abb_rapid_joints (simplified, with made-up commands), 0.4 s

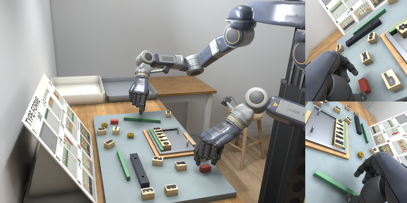R joints 61 54 -74 83 88 -72 -56, 505 -205 73, 5 12 -99, 38 91 13, 23, tips 15 20 124, 15 74 126, 7 43 74, -10 40 66, -22 39 59. L joints 89 45 -121 129 1 -72 56, 396 200 57, 14 1 -99, -99 -9 -14, 23, tips 14 -20 124, 15 -74 125, 7 -43 74, -10 -40 66, -22 -39 60. Torso joints 587. Base. Camera 756 858 518, -25 -90 -35, -97 26 3
T_ROB_R: MoveAbsJ [60.7,54.2,-74.2,83.2,88.2,-71.5,-56.1], v10, fine, tool0;
T_ROB_R: g_MoveTo 23.4;
T_ROB_R: Set_thumb [14.7,20.2,124.0];
T_ROB_R: Set_index [14.7,73.6,125.5];
T_ROB_R: Set_middle [6.7,43.5,74.2];
T_ROB_R: Set_ring [-9.8,39.8,66.1];
T_ROB_R: Set_little [-21.6,39.3,59.4];
T_ROB_L: MoveAbsJ [89.5,44.7,-120.9,129.0,1.2,-72.4,55.9], v10, fine, tool0;
T_ROB_L: g_MoveTo 23.3;
T_ROB_L: Set_thumb [14.5,-20.1,124.3];
T_ROB_L: Set_index [14.9,-73.8,125.2];
T_ROB_L: Set_middle [6.6,-43.1,73.9];
T_ROB_L: Set_ring [-10.1,-40.1,65.8];
T_ROB_L: Set_little [-21.5,-39.0,59.7];
Set_torso [586.6];
Set_base [0.0,0.0,0.0];

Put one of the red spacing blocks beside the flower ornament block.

T_ROB_R: g_MoveTo 23.2;
T_ROB_R: Set_thumb [14.8,20.6,123.9];
T_ROB_R: Set_index [14.4,73.4,125.5];
T_ROB_R: Set_middle [6.6,43.6,74.1];
T_ROB_R: Set_ring [-9.8,39.9,65.9];
T_ROB_R: Set_little [-21.4,39.2,59.6];
T_ROB_L: MoveAbsJ [90.7,44.5,-124.0,127.0,-1.1,-69.7,57.4], v40, fine, tool0;
T_ROB_L: g_MoveTo 23.7;
T_ROB_L: Set_thumb [14.6,-20.7,124.4];
T_ROB_L: Set_index [14.9,-73.3,125.1];
T_ROB_L: Set_middle [6.6,-43.2,74.1];
T_ROB_L: Set_little [-21.3,-39.1,59.9];
Set_base [0.0,0.1,0.0];
